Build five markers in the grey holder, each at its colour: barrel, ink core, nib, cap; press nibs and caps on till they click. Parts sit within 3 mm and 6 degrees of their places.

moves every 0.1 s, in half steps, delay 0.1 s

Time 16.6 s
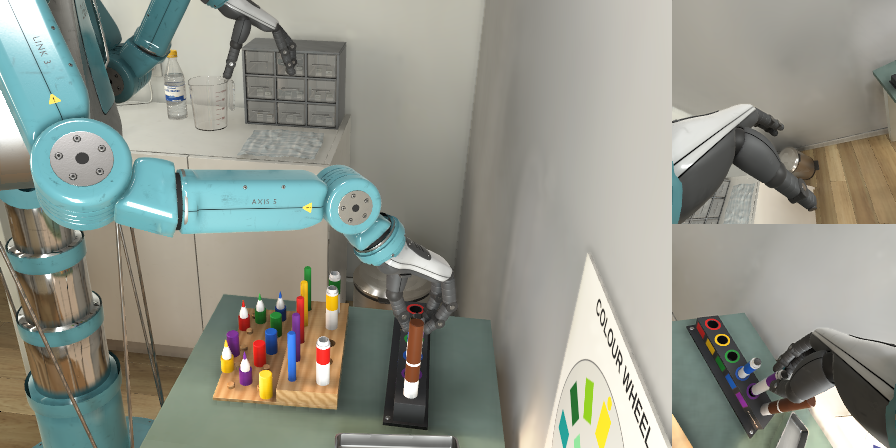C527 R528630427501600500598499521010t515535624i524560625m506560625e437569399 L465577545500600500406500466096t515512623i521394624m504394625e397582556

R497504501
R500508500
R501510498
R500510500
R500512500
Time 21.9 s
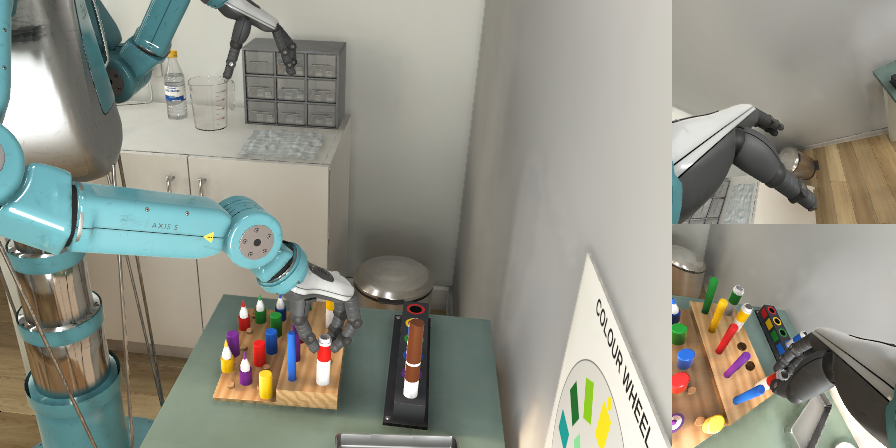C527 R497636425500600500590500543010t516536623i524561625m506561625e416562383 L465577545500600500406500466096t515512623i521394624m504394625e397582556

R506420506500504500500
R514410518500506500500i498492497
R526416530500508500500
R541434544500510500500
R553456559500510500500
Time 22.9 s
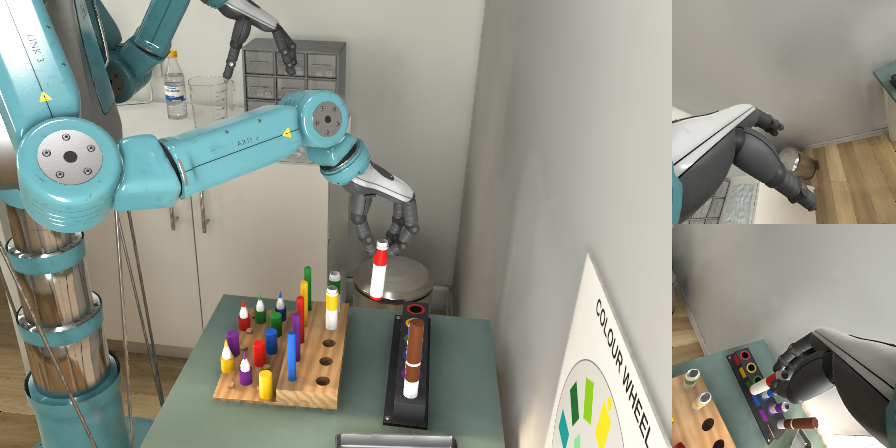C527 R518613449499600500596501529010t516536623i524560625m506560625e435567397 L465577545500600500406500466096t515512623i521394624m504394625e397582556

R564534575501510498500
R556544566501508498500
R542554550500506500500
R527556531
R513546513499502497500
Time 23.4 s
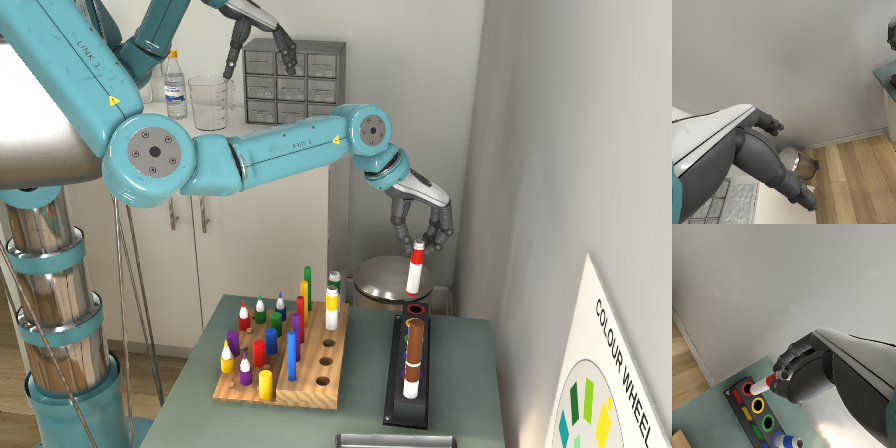C527 R533624466499600500597501522010t516536623i524560625m506560625e447573420 L465577545500600500406500466096t515512623i521394624m504394625e397582556

R503530502
hold
R498504499
hold
hold
R501500498
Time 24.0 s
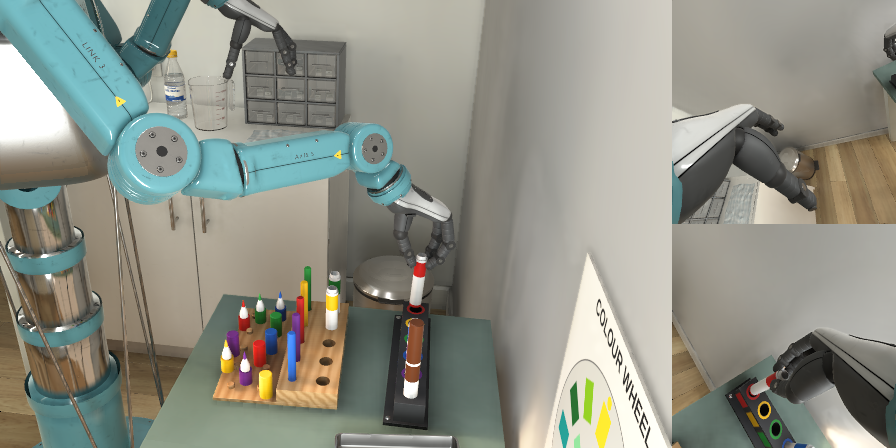C527 R534629467500600500598500522010t516536623i524560625m506560625e448574424 L465577545500600500406500466096t515512623i521394624m504394625e397582556

R502504497
R502506497
R501508498
R500510500
R498512499t500514495
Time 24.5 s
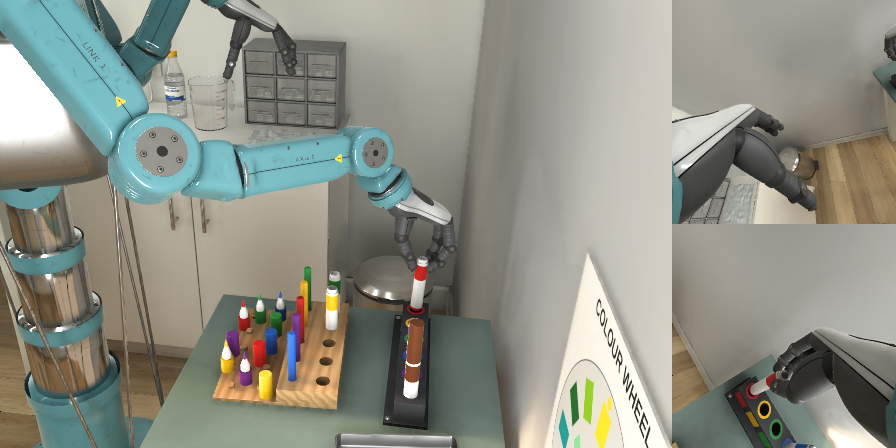C527 R534631466500600500598500522010t516536623i524560625m506560625e448574424 L465577545500600500406500466096t515512623i521394624m504394625e397582556

R498512499
R500512500
R499512502
R496516500
R501500498500500500500
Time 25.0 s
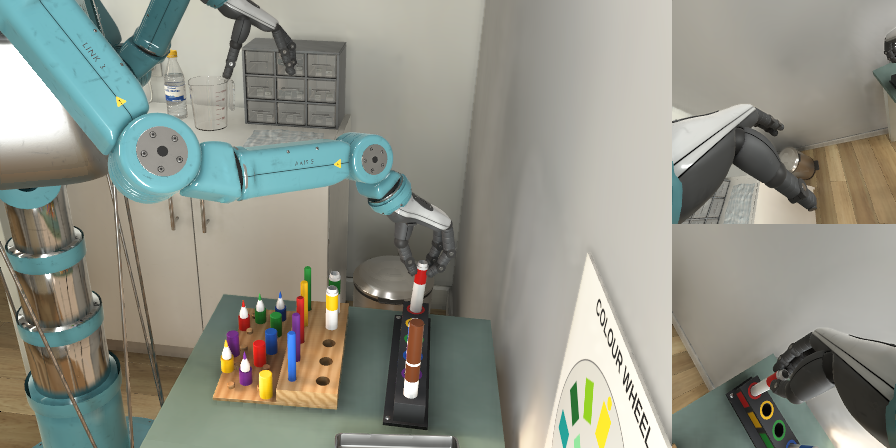C527 R533634466500600500598500522010t515535623i524560625m506560625e447574425 L465577545500600500406500466096t515512623i521394624m504394625e397582556

R504488500
R500492500500500500500
hold
hold
hold
R498488499
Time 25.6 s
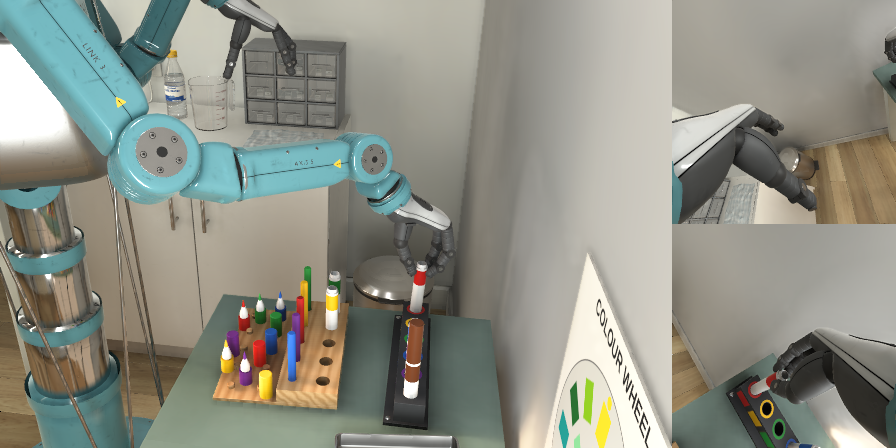C527 R534633466500600500598500522010t515535623i524560625m506560625e448574425 L465577545500600500406500466096t515512623i521394624m504394625e397582556

R498480499
R500484500
R501492498
hold
hold
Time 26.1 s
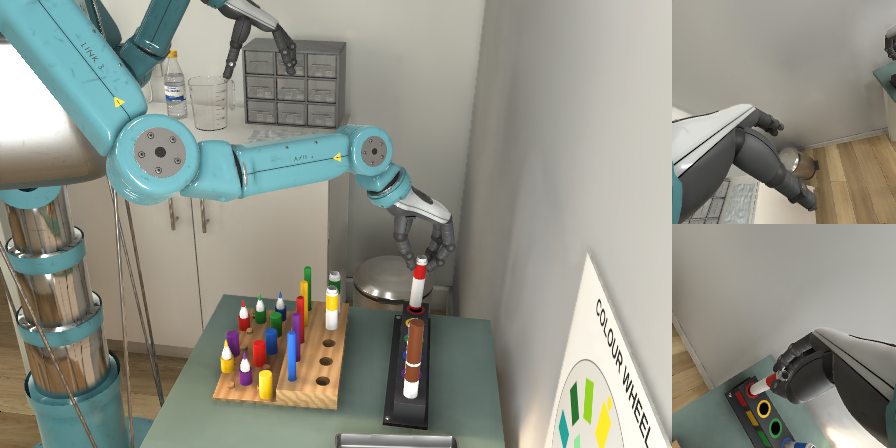C527 R534629466500600500598500522010t515535623i524560625m506560625e448574424 L465577545500600500406500466096t515512623i521394624m504394625e397582556

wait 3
R501500503
Rm500491495
hold
hold
R500502500
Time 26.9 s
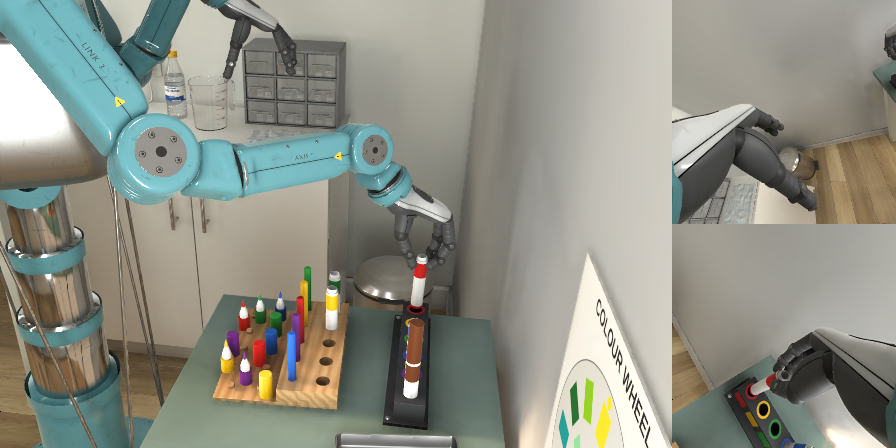C527 R534629466500600500598500522010t515535623i524560625m506560624e448574424 L465577545500600500406500466096t515512623i521394624m504394625e397582556

hold
R502504501
R502508501
R500510500
R498512499
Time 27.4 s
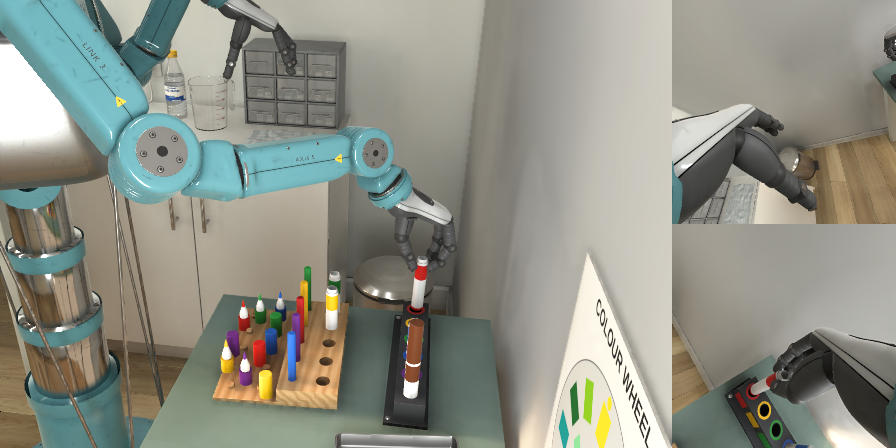C527 R534631466500600500598500522010t515535623i524560625m507560624e448574424 L465577545500600500406500466096t515512623i521394624m504394625e397582556

R498512499
R499512502
R499512502
R497516501
R501500498
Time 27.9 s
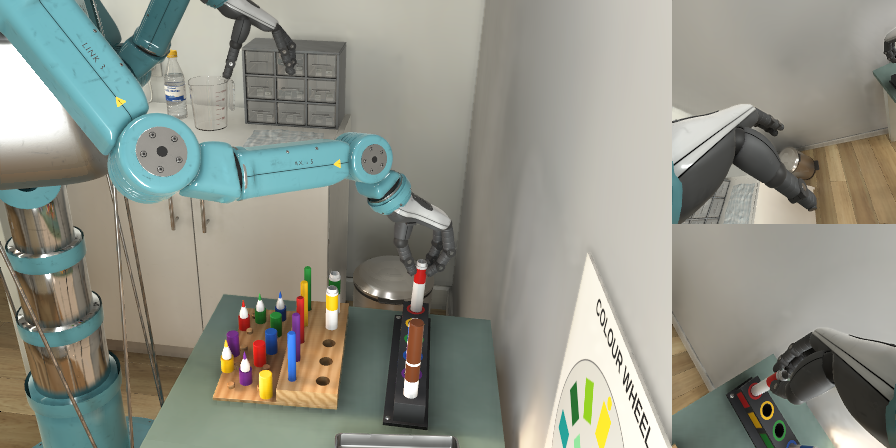C527 R534633467501600500598499522010t515535623i524559624m506560624e448574425 L465576545500600500406500466096t515512623i521394624m504394625e397582556

hold
hold
hold
hold
hold
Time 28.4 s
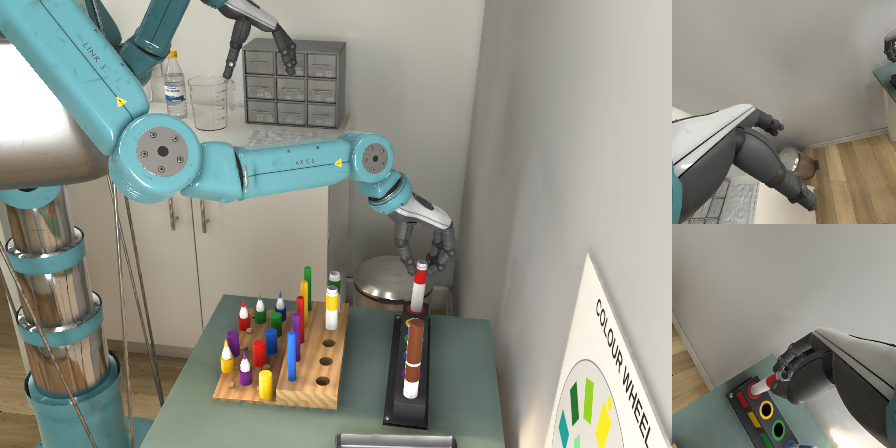C527 R534632466500600500598500522010t515535623i524559624m507560624e448574425 L465577545500600500406500466096t515512623i521394624m504394625e397582556

R498492499
R498482499
R500482500
hold
hold
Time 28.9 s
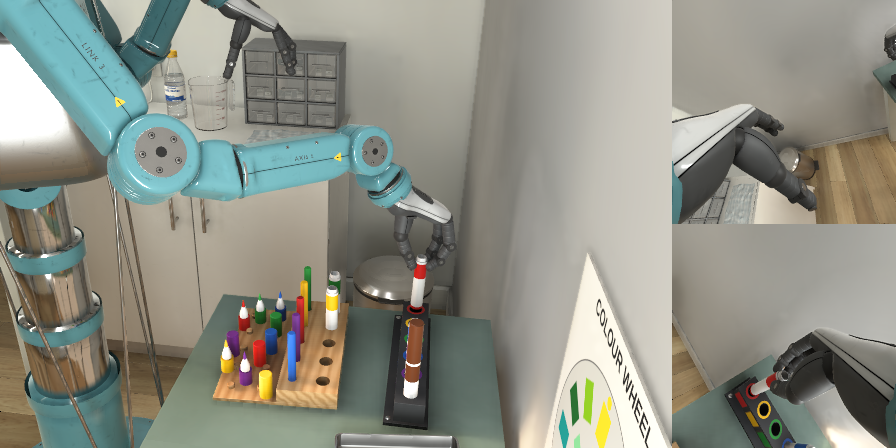C527 R534630466500600500598500522010t515535623i524559624m507560624e448574424 L465577545500600500406500466096t515512623i521394624m504394625e397582556

hold
R500502500
R500506500
R500510500
R500512500
R500512500
R500512500t502516495m499492497
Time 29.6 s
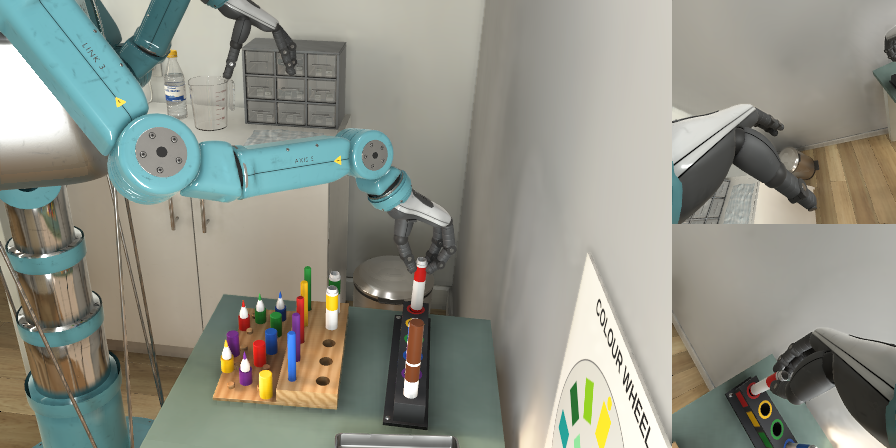C527 R534632466500600500598500522010t515535623i524559624m507560624e448574425 L465577545500600500406500466096t515512623i521394624m504394625e397582556

R500512500
R498514499
R500500500500500500500
R499500497499500502500
hold
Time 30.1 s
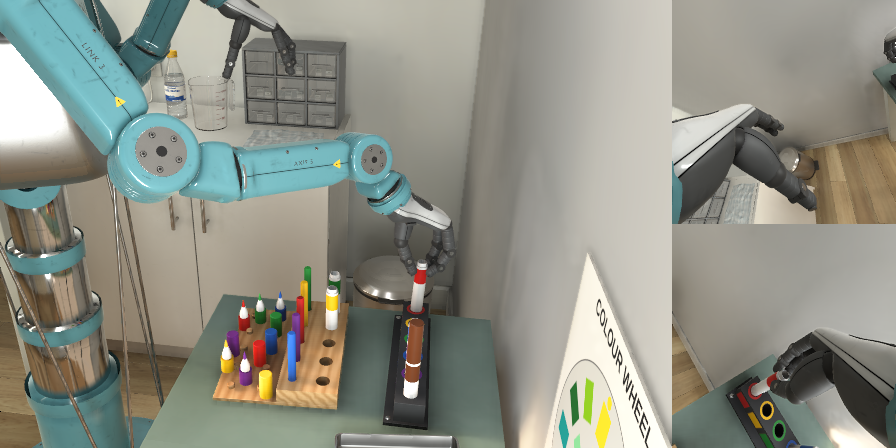C527 R534632467501600500598499522010t515535623i524559624m506560624e448574425 L465577545500600500406500466096t515512623i521394624m504394625e397582556

hold
hold
R500502500
hold
R500494500
R498486499
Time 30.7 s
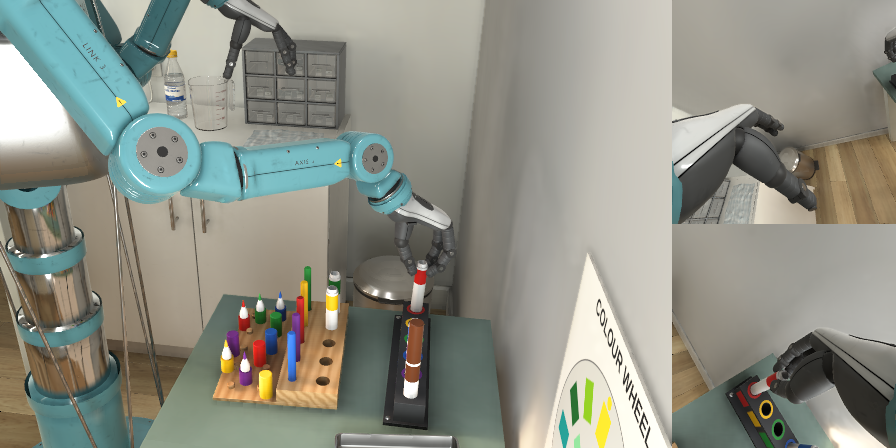C527 R534632466500600500598500522010t515535623i524559624m506560624e448574425 L465577545500600500406500466096t515512623i521394624m504394625e397582556

R500484500
R500490500
hold
hold
hold
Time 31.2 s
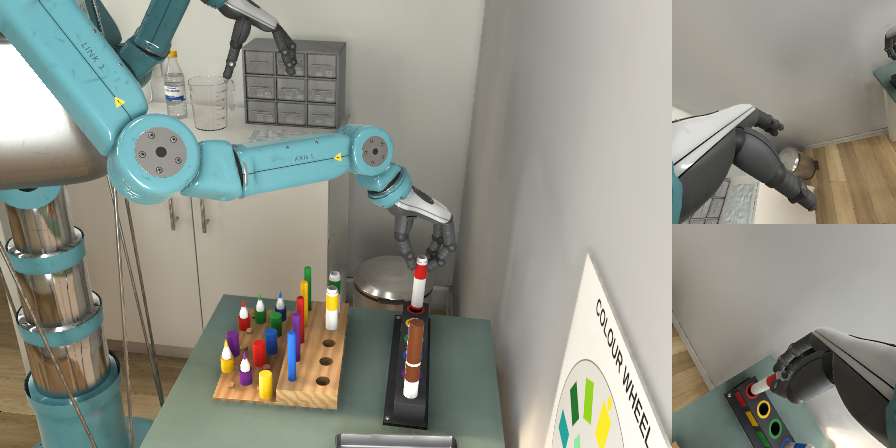C527 R534630466500600500598500522010t515535624i524559625m506560624e448574424 L465577545500600500406500466096t515512623i521394624m504394625e397582556

hold
R499502502
R499506502
R497510501
R498510499
R500512500
R500512500
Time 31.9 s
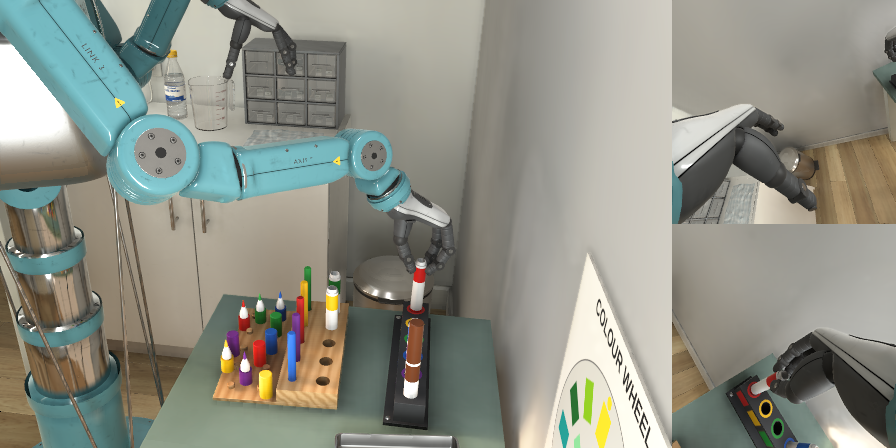C527 R534632466500600500598500522010t515535624i524559625m506560624e447574425 L465577545500600500406500466096t515512623i521394624m504394625e397582556

R500510500
R500512500
R500512500
R499510502
R499510502
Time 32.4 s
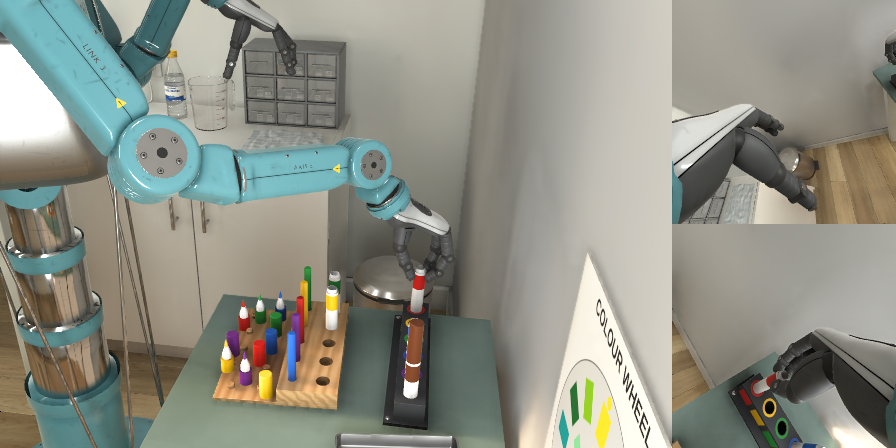C527 R534635466500600500598500522010t515535624i524559625m506560624e447574426 L465577545500600500406500466096t515512623i521394624m504394625e397582556

R498512499
R499512497
R500512500
R499512502
R500512500
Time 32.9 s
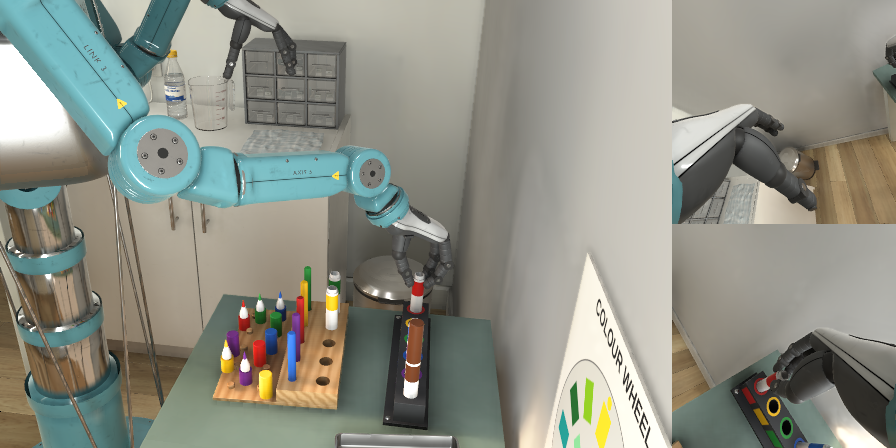C527 R533638466500600500598500522010t515535624i524559625m506560624e447575427 L465577545500600500406500466096t515512623i521394624m504394625e397582556

hold
hold
Rt501512496i499494498m500494497
R500500500t500505499i499498499m500497499
Rt500499500i500501500m500501500
Rt500499500i500501500m500501500
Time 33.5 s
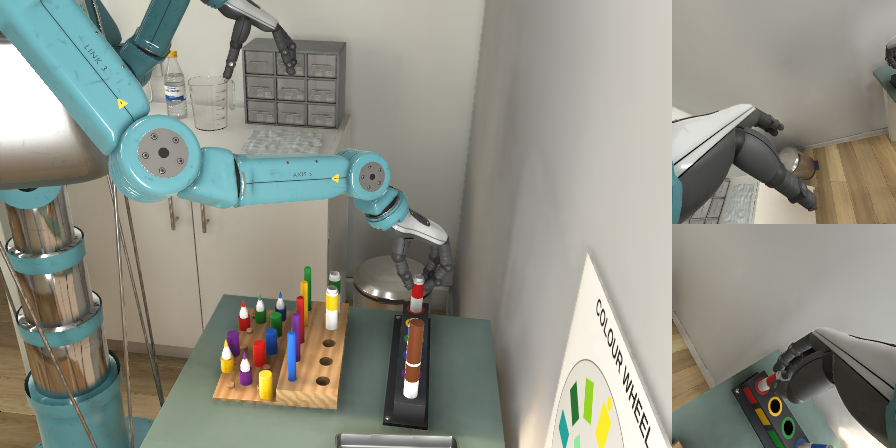C527 R533639466500600500598500522012t515533624i524561625m506561625e447575427 L465577545500600500406500466096t515512623i521394624m504394625e397582556

Rt500499500i500502500m500502500
Rt500498500i500502500m500502500
Ri500502500m500503500
R500498500t500498500i500502500
R497478501t500494500i500505500m500505500
R493454500500496500500t500494500i500505500
R477436500502492501500i500504501m501504501
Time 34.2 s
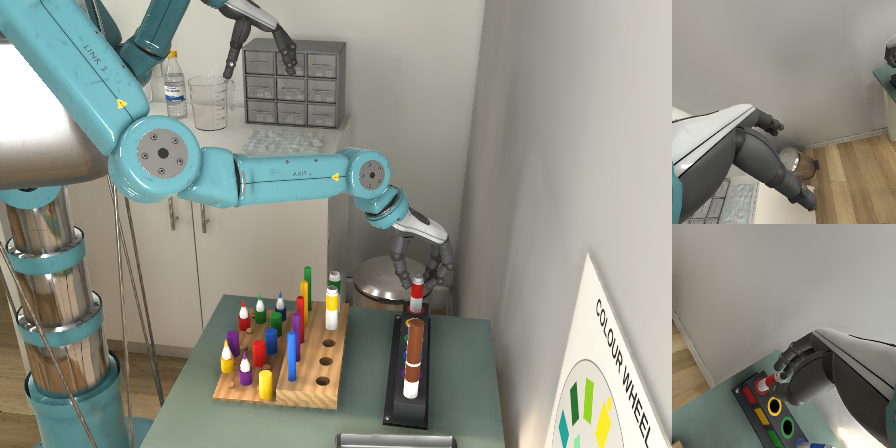C527 R533636466500600500598500522022t515529624i524566625m506566625e447575425 L465577545500600500406500466096t515512623i521394624m504394625e397582556

R455434500502488501500t500497501i500502501
R426456501499484502500
R405484504499484502500t501499500i500501500
R398512504500484500500
R402530502500484500500
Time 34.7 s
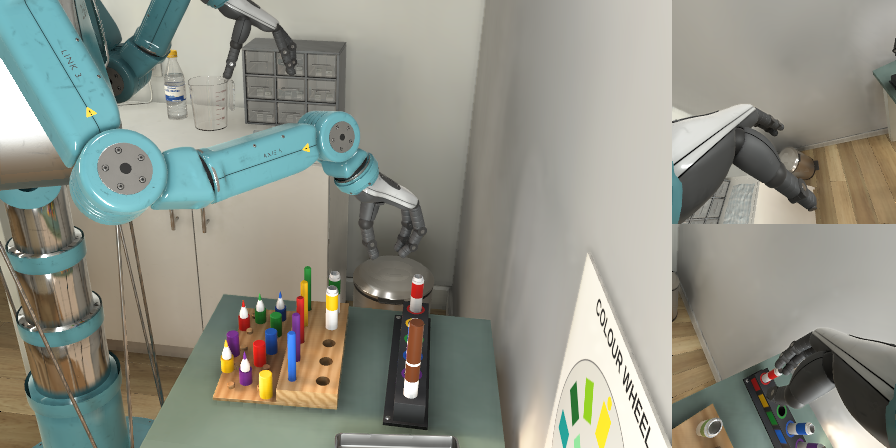C527 R516625467500600500594500534029t515525625i524569626m507569625e435577411 L465577545500600500406500466096t515512623i521394624m504394625e397582556

R422548503501486503500
R448558503501490503500
R474552500
R491538499500498500500
R500518500
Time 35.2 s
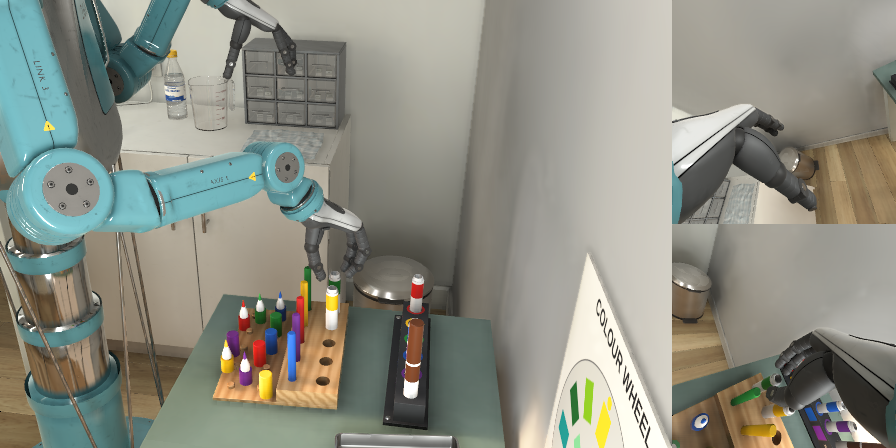C527 R501636467499600500591500542030t515525624i524569626m507569625e426579408 L465577545500600500406500466096t515512623i521394624m504394625e397582556

R502506501
hold
hold
R500500500t500502500i500497500m500497500
Rt500508500i500491500m500491500
Rt500511500i500488500m500488500
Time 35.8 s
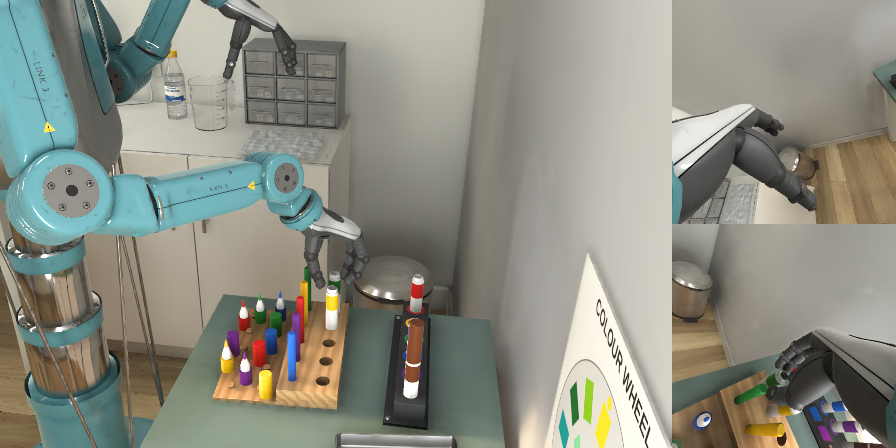C527 R501639467500600500590500543027t515525624i524568626m507568626e426579408 L465577545500600500406500466096t515512623i521394624m504394625e397582556

Rt500510500i500494500m500494500
Rt500503500i500495499m500495499
Rt500503498i499497499
Rt500509497i499494498m499493497
Rt501517494i498492497m499492496
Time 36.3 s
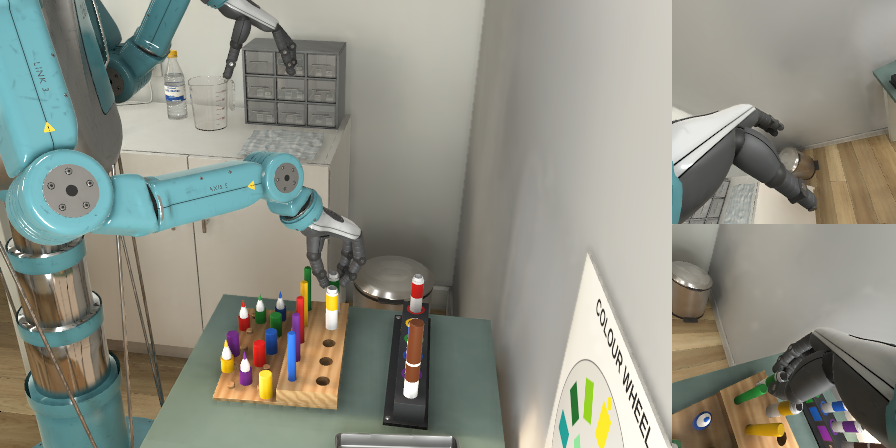C527 R501639467500600500590500543013t515532624i524559625m507559626e426579408 L465577545500600500406500466096t515512623i521394624m504394625e397582556

R500496500m499492496
R500478500t501517494i498492497m500491496
R503456499500502500500t501514496i499493498m500493497
R508428495500504500500t500512496i499494498
R516412489500506500500
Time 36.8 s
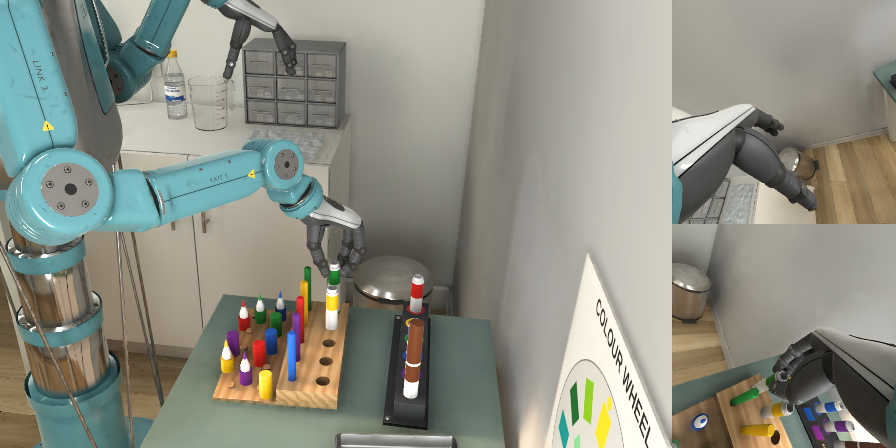C527 R501632467500600500591500542010t516533624i524558625m507558625e426578407 L465577545500600500406500466096t515512623i521394624m504394625e397582556

R533418478500506500500t501514496
R550438465500508500500t501515495i499493498m499492497
R566468454500508500500
R578496447499508502500t500513496i499494498m499493497
R583516443500508500500
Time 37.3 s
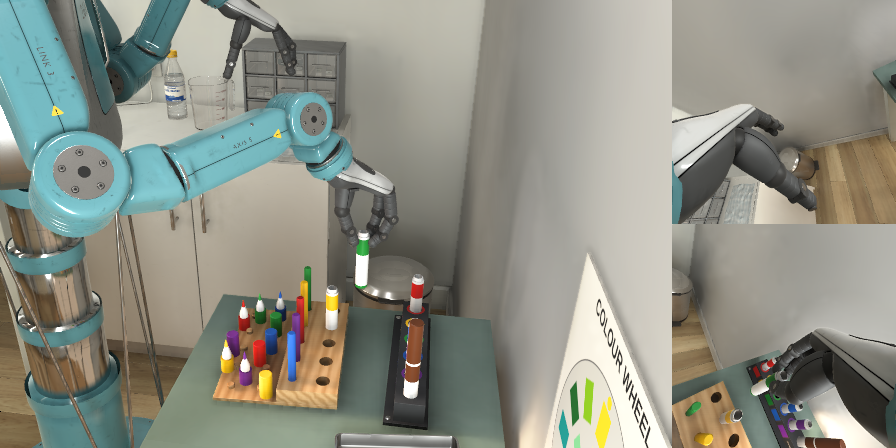C527 R513616459500600500593500536010t516533624i525558625m506558625e434573403 L465577545500600500406500466096t515512623i521394624m504394625e397582556

R579528446500508500500t501514495i498493497m500492496
R565540456500506500500t501516494i498492497
R548548469501506498500t501518494i498491497m500491496
R526544481
R510532492
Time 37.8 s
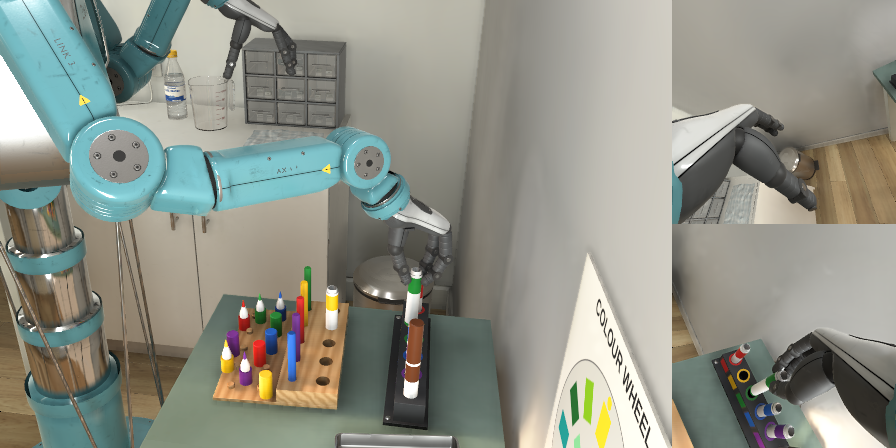C527 R531626447499600501595500530010t515533624i524558625m506558625e443570408 L465577545500600500406500466096t515512623i521394624m504394625e397582556

R501518498498500499500
hold
hold
hold
R500502500
R502506501
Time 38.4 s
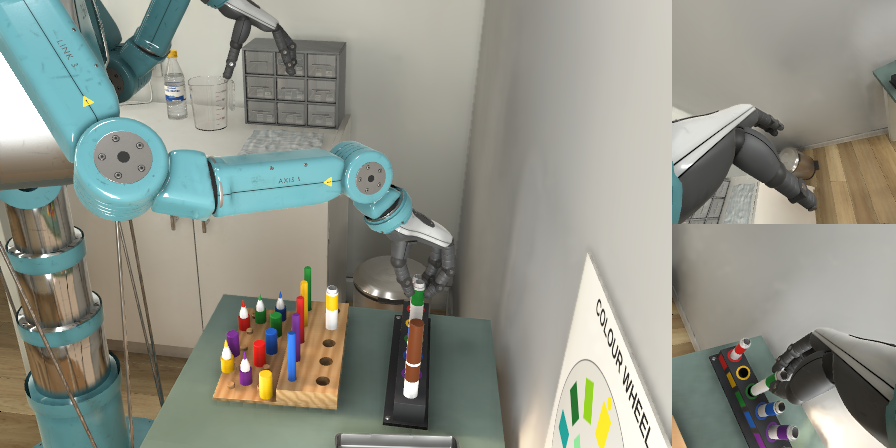C527 R531629446500600500596500530009t515534624i525558625m506558625e443571409 L465577545500600500406500466096t515512623i521394624m504394625e397582556

R502510501
R499510502
R500510500
R500512500
R500512500
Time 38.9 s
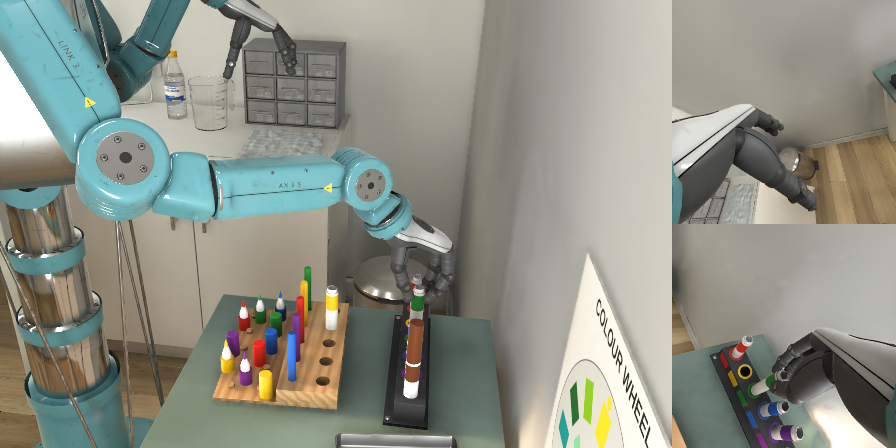C527 R531632447500600500596500530009t515534624i525558625m506558625e443572411 L465577545500600500406500466096t515512623i521394624m504394625e397582556

R500512500
R498512499
R498510499
R498510499
R500512500
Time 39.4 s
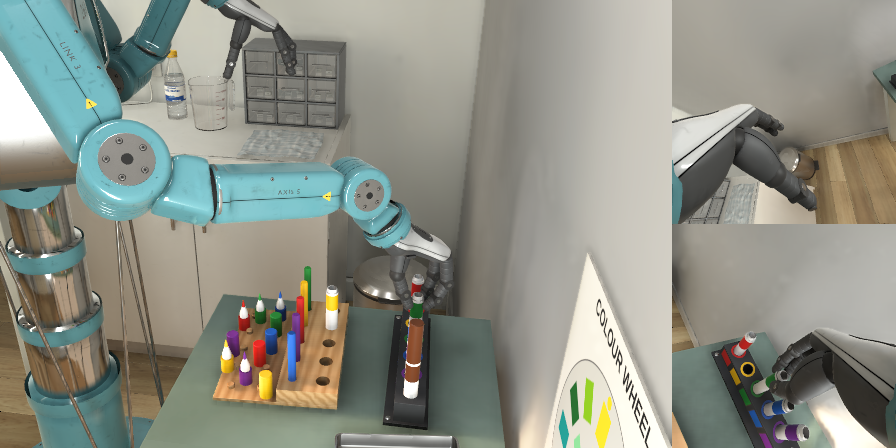C527 R531635446500600500596500530009t515534624i525558625m506558625e443572411 L465577545500600500406500466096t515512623i521394624m504394625e397582556

R500512500
R500512500
R500512500
R501512498
R501510498
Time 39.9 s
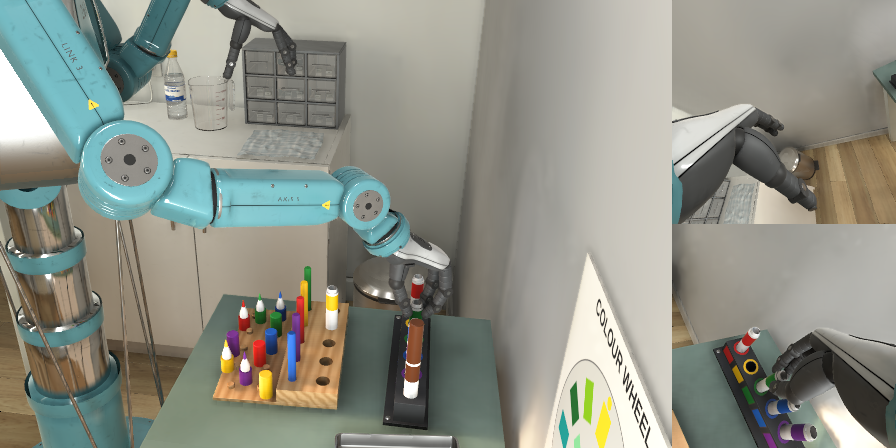C527 R531638446500600500596500530009t515534624i525558625m506558625e443573412 L465577545500600500406500466096t515512623i521394624m504394625e397582556

R500508500
R498504499
hold
hold
R500502500t502516494
R498500499t501507498i499496499m500496499
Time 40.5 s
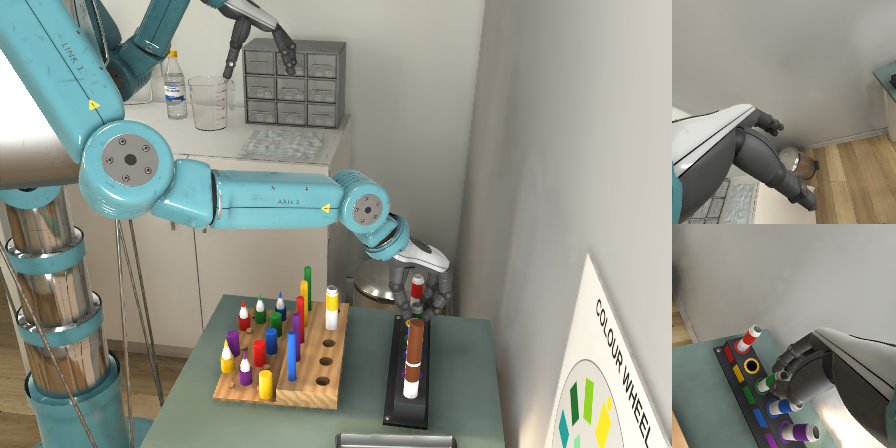C527 R531639446500600500596500530009t515534624i525558625m506558625e443573413 L465577545500600500406500466096t515512623i521394624m504394625e397582556

Rt500499500i500501500m500501500
hold
Rt500499500i500502500m500502500
Rt500499500i500502500m500502500
Rt500496500i500504500m500504500
Ri500504500m500504500
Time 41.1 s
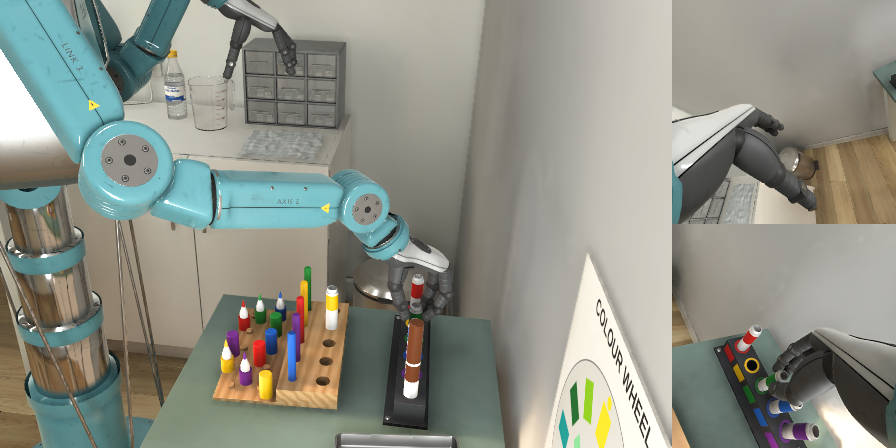C527 R531639446500600500596500530016t515530624i525561625m506562626e443573413 L465577545500600500406500466096t515512623i521394624m504394625e397582556

Rt500498500i500504500m500504500
R502496501t500499500i499503500
R500478500t500496500i499505500m500505500
R494456501500498500500
R479440508500494500500
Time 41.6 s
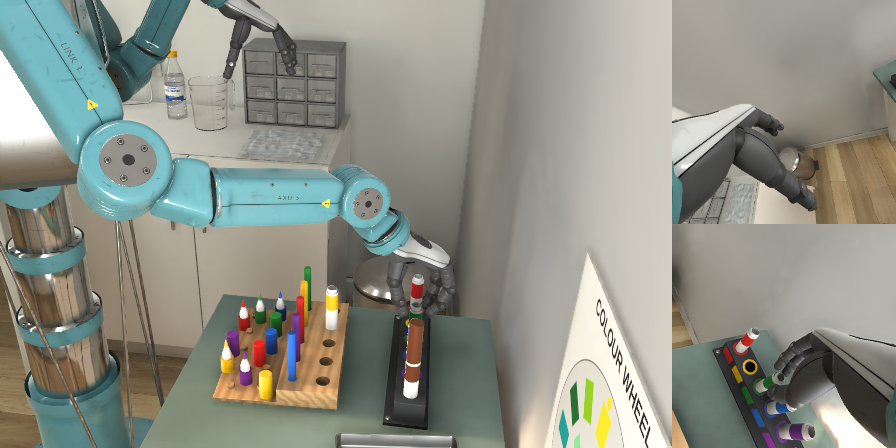C527 R531636446500600500595500530026t515527624i524567625m506567626e443572412 L465577545500600500406500466096t515512623i521394624m504394625e397582556

R458438514500492500500
R435460521500490500500i500501500e464494456
R416490528500490500500e453502461
R407516531502490501500
R407530531502490501500
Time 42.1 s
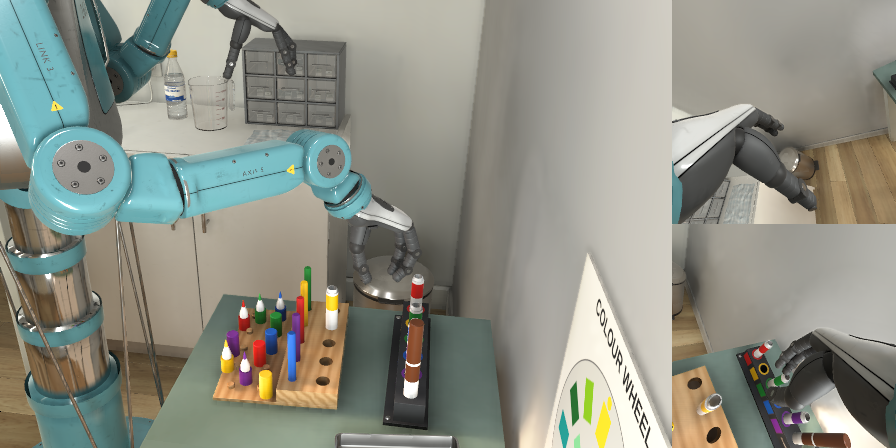C527 R515626452501600500593500537030t515524624i524569625m506569626e435571402 L465577545500600500406500466096t515512623i521394624m504394625e397582556

R423542525499492502500
R443550519499494502500
R471544512502496501500
R491534504
R500520500
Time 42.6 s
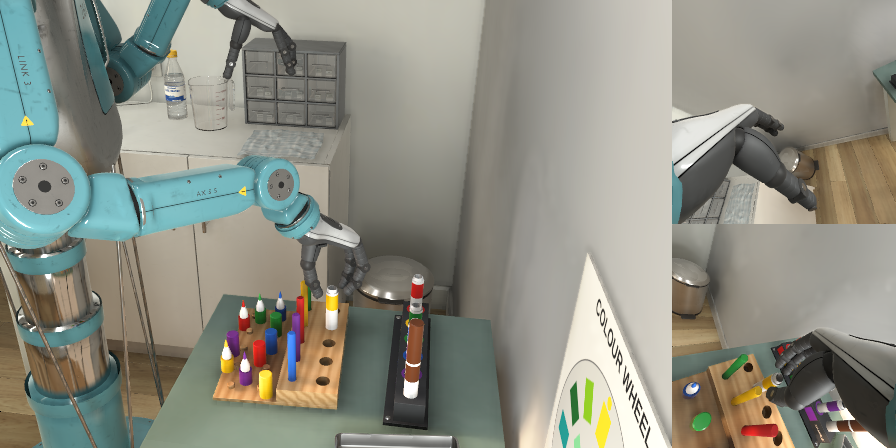C527 R500638457500600500590500543030t515524624i524569625m506569626e423576401 L465577545500600500406500466096t515512623i521394624m504394625e397582556

hold
R500500500
hold
Rt500502501i500497500m500496500
Rt500508501i500491500m500491500
Rt500512500i500488500m500488500
Rt500504499i500498499m500498499
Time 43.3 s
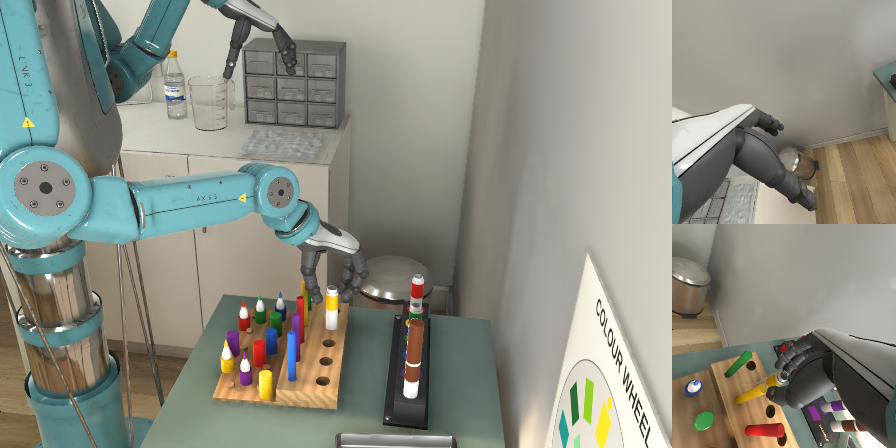C527 R500639457500600500590500543021t515528625i524564626m506564626e423576401 L465577545500600500406500466096t515512623i521394624m504394625e397582556

Rt501510497i499495498m500495497
Rt501515495i499494497m499492496
R500498500t501517495i499491498m499490497
R500480500
R500460500500502500500
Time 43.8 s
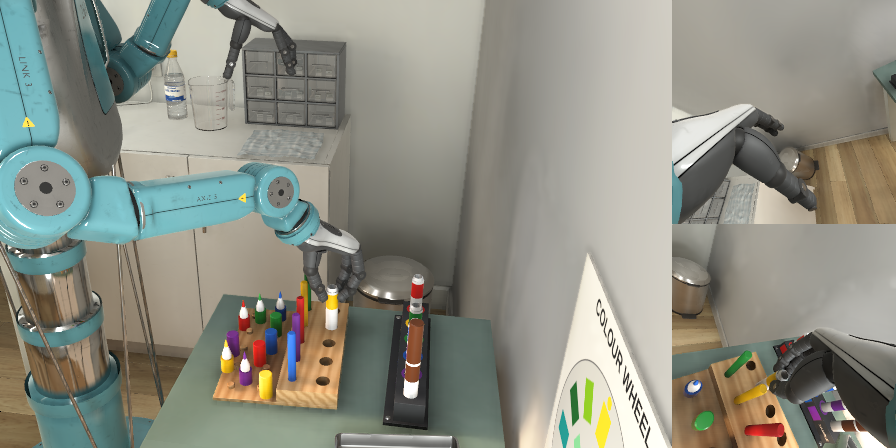C527 R500639457500600500590500543010t516534624i524560625m506559625e423576401 L465577545500600500406500466096t515512623i521394624m504394625e397582556

R504434500500506500500
R512418500500510500500t501516494i498492497
R532422499500512500500
R549440500500512500500m500492496
R571468500500512500500
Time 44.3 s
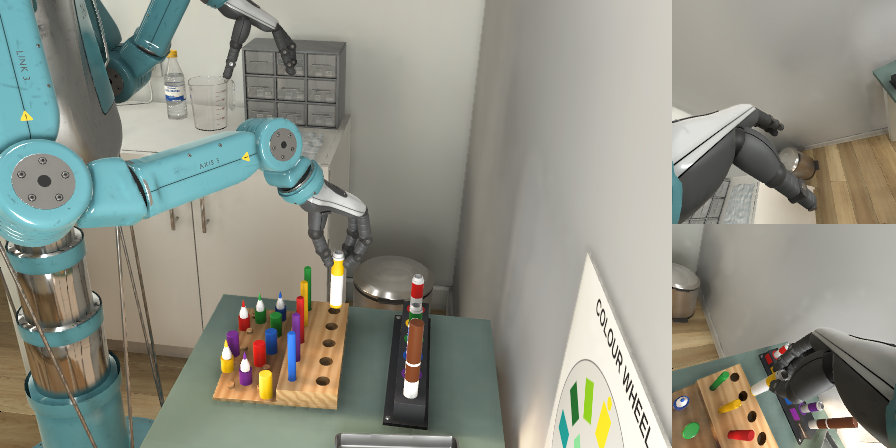C527 R504620457500600500593500536010t516535624i524560625m506559625e428573400 L465577545500600500406500466096t515512623i521394624m504394625e397582556

R584496501499512502500
R590518500500514500500
R588530499498514499500
R574538499498510499500
R557540500501508498500
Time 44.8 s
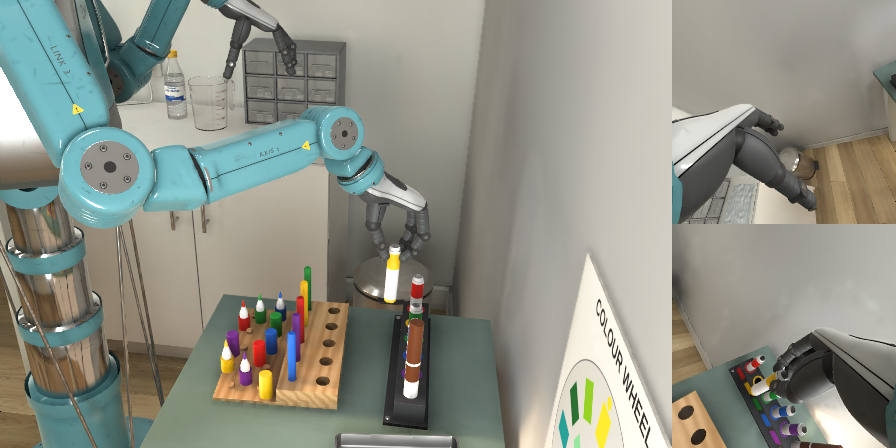C527 R525621456499600500597501525010t516534624i524559625m506559625e440573411 L465577545500600500406500466096t515512623i521394624m504394625e397582556

R531538500
R510530499499502497500
R501516498
hold
R500500500
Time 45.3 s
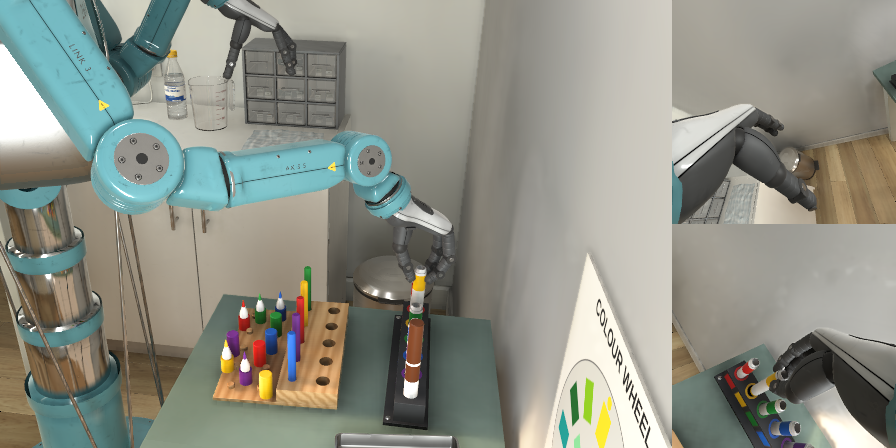C527 R532629456500600500598500521010t516534624i524559625m506559625e445574417 L465577545500600500406500466096t515512623i521394624m504394625e397582556

Rt500517494i498491497
hold
R499502502
R501506503
R501510503
